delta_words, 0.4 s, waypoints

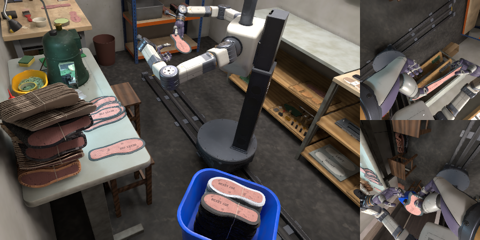R 17 782 1767, -3 -1 -100, -14 99 -1, 0, tips 16 36 124, 20 51 126, 4 50 125, -12 48 121, -28 49 109. L -24 796 1600, 78 -4 63, 10 -98 -19, 47, tips 15 -16 124, 21 -78 125, 4 -78 125, -12 -78 122, -27 -81 109. Base. Camera 1706, 4 65 76, 100 -6 0

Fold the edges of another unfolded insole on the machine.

R right 0 tipaway 0t502515495i500492496m500497498r500499499l500500500 L right 0 open 1t500501500i500500500m500501500r500500500l500500500 B500500500
